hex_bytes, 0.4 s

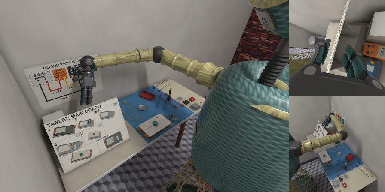R -317 559 684, -2 80 -60, -52 50 69, 47. Base. Camera 853, 3 59 81, 100 -4 0

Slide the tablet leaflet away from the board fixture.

7FD7F583B800800800949800800800
